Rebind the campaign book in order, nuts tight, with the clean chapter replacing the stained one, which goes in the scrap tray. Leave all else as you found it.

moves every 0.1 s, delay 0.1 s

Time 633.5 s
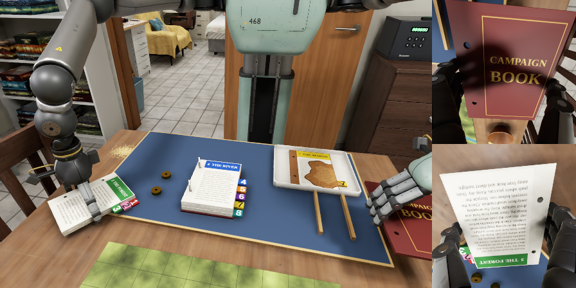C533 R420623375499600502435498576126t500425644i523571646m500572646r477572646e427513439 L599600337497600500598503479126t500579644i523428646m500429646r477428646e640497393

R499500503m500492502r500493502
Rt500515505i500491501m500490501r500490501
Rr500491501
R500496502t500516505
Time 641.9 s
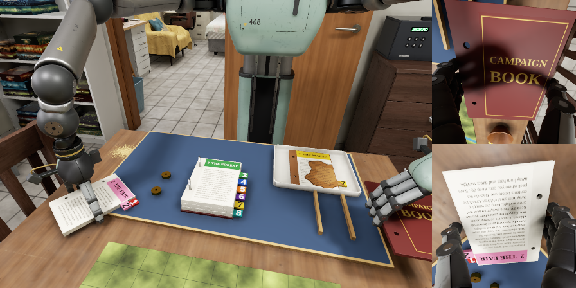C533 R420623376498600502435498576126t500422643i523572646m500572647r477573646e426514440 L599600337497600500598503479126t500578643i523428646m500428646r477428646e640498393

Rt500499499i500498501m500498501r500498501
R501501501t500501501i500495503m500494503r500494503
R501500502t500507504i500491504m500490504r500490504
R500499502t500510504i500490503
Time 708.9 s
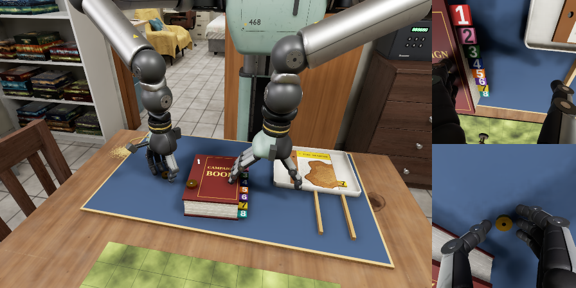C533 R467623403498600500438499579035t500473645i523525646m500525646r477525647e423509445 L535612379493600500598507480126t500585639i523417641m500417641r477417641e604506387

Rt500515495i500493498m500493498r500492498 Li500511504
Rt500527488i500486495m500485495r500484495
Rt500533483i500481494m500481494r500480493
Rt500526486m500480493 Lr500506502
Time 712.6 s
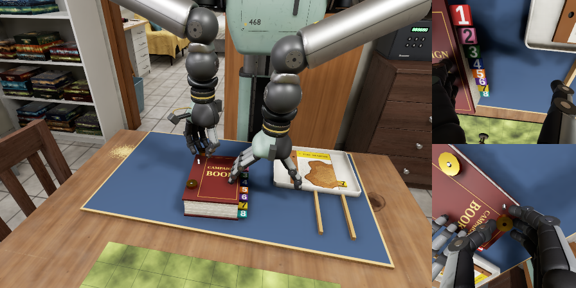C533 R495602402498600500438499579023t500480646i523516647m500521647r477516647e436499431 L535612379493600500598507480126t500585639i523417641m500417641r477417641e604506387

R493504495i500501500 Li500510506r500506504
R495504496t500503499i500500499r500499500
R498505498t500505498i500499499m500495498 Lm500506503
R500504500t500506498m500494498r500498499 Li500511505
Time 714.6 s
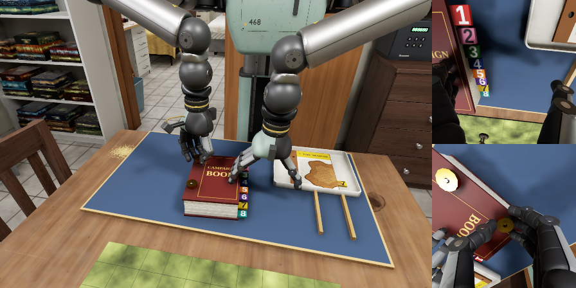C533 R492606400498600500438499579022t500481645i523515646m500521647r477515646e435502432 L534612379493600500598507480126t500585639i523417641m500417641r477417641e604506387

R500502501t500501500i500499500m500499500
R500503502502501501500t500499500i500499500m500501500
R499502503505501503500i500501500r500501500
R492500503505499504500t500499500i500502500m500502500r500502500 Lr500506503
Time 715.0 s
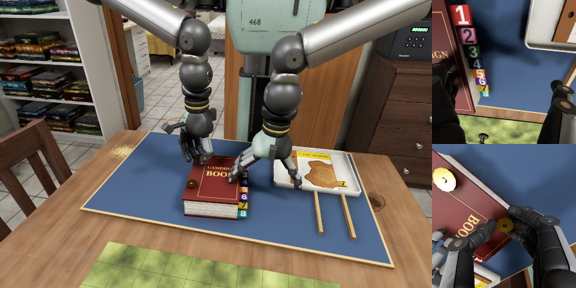C533 R492607400498600501439498579024t500479645i523515646m500521648r477515646e435502431 L535612379493600500598507480126t500585639i523417641m500417641r477417641e604506387

R481500502502495502500i500503500r500503500
R474500506501493501500t500498499i500506500m500505500r500506500
R475500516500492500500t500496498i500510500m500507499r500510500 Lm500507503
R486501523500491500500t500497498i500509500r500509500e488496513
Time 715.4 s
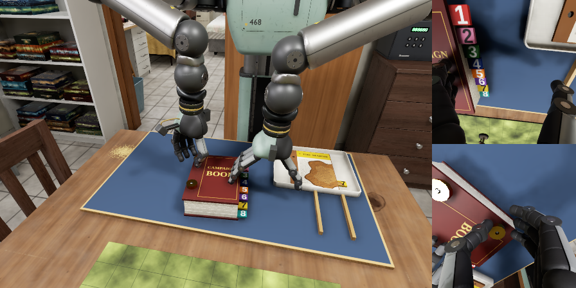C533 R487607400495600504436493576032t500473646i523518646m500523648r477517646e434501432 L535612379493600500598507480126t500585639i523416641m500416641r477416641e604506387

R500500524500491500500t500498498m500502499
R514500518501490500500i500503500r500503500 Lr500506503
R522500507500490500500
R523500495500490500500t500495500
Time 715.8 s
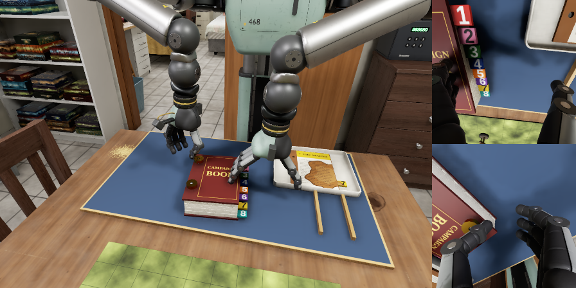C533 R483607409494600504426493566037t500473643i523527646m500528647r477527646e431500436 L534611379493600500598507480126t500585639i523418642m500418641r477418642e604506387

R519500483500491500500t500493501
R508500475500491500500t500492502 Lr500505503
R495500473500492500500t500493502
R484499480500492500500
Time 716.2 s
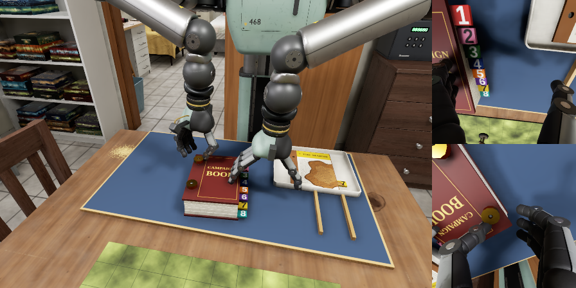C533 R490607405493600503417492555042t500469644i523528646m500528647r477527646e437500430 L535612379493600500598507480126t500585639i523417641m500417641r477417641e604506387

R477499491499492500500t500500501
R478500503499492500500t500503500
R484500514500491500500t500505500
R493500521500491500500t500507499
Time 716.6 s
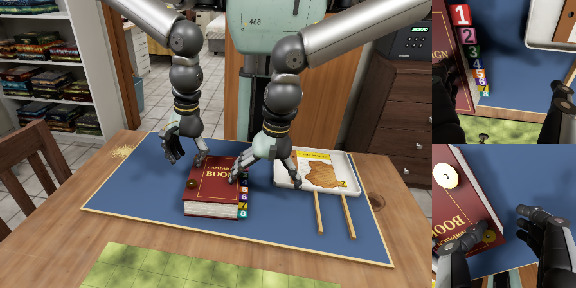C533 R482607399493600502411493545047t500464645i523528646m500528647r477527646e434499433 L535612379493600500598507480126t500585639i523417641m500417641r477417641e604506387

R506501525501490500500t500507499 Lm500506504r500507503
R518500518501489500500t500502500
R524500504500490500500t500497501e516497485
R522500490500491500500
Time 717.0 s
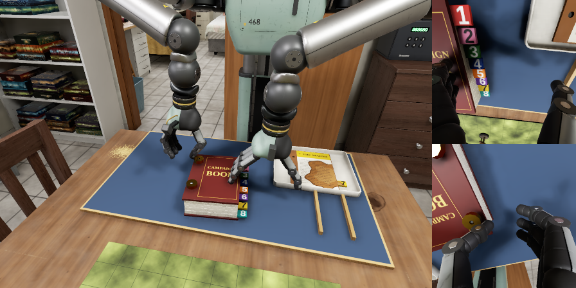C533 R482607407493600501406493532036t500475644i523528646m500528647r477527646e431499436 L534611379493600500598507480126t500585639i523418642m500417642r477418642e604506387

R516500479500491500500t500494502
R506500474500492500500t500493502
R492499471499492500500t500495501 Lr500506502
R482500482499492500500 Li500510504m500506502r500506502
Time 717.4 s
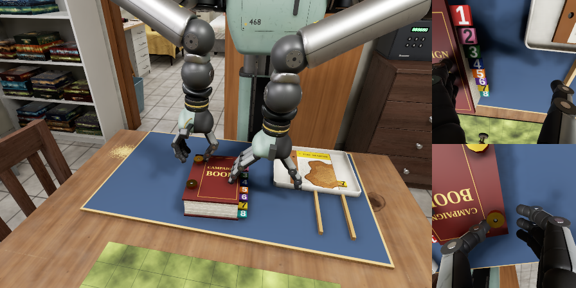C533 R489607401492600501402492519043t500468646i523528646m500528647r477527646e438498430 L535612379493600500598507480126t500585639i523417641m500417642r477417641e604506387

R477500495499492500500t500502499
R480499507500491500500t500503499 Lr500506503
R486500517500491500500t500506499 Li500510505m500507503
R497501524501491500500t500506499
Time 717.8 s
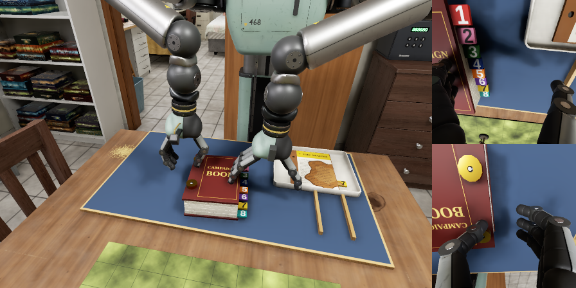C533 R481607396493600498400493507045t500465646i523528646m500528647r477527646e434497433 L534612379493600500598507480126t500585639i523417641m500417641r477417641e604506387

R511500523501490500500t500501500
R521500512500490500500
R525500499500491500500t500496501 Lr500505503
R522500486500491500500t500494501
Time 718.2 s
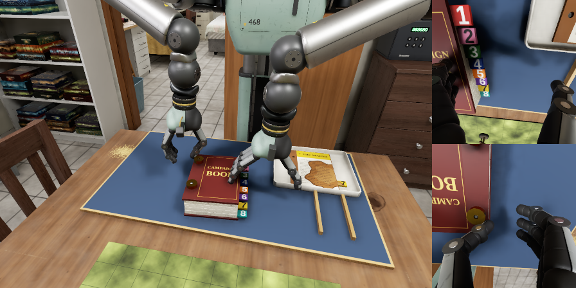C533 R483607404493600498400493493035t500476644i523528646m500528647r477527646e432497435 L534612379493600500598506480126t500585639i523417641m500417641r477418641e604506387

R514500476499491500500t500493502 Lm500506504
R503499471499492500500t500495501e513495490
R490500477500492500500e505496497
R482500487499492500500t500503500 Lr500507504
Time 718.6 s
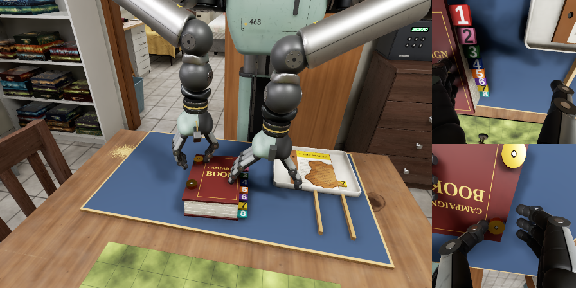C533 R489607397493600498402493480045t500466646i523528646m500528647r477527646e438497430 L535612379493600500598507480126t500585639i523417641m500416641r477416641e604506387

R478500499499492500500
R481499511500491500500t500506499 Lm500508504
R490500522501491501500t500506499
R503501524501490500500
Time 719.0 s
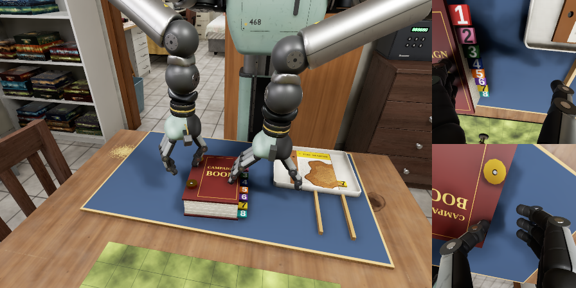C533 R482607393494600495405493470043t500467646i523528646m500528647r477527646e434496434 L535612379493600500598507480126t500585639i523416641m500416641r477416641e604506387

R515501518500490500500 Li500511505m500508503
R522500507500491500500t500495501 Lr500507503
R526500494500491500500t500494501 Lm500507503
R525500491500493500500t500493501
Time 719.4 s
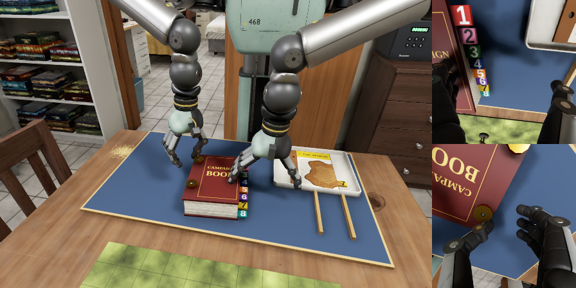C533 R484607402494600496411493455035t500475644i523528646m500528647r477527646e434495434 L534611379493600500598507480126t500585639i523418642m500418642r477418642e604506387

R520500494t500495500 Lr500505502
R512502502t500498500 Li500509504
Rt500501500
Rt500501500
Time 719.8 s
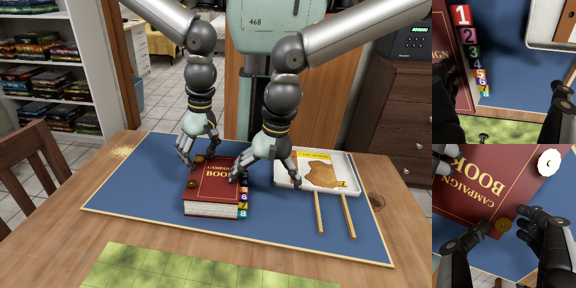C533 R492607400494600496414493450042t500469645i523528646m500528647r477527646e439496429 L534612379493600500598507480126t500585639i523417641m500417641r477417641e604506387

Rt500502500 Lm500507503
R501500500
R498500499
R493499496500500501500
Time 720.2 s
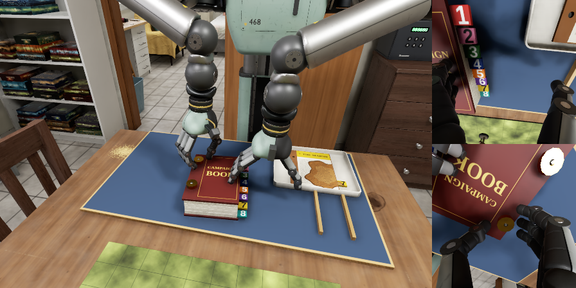C533 R492607400494600495414493450041t500470645i523528646m500528647r477527646e439496429 L534612379493600500598507480126t500585639i523417641m500417641r477417641e604506387

R491498490500500502500 Lm500507504
R495499482
R494499480
R487500483
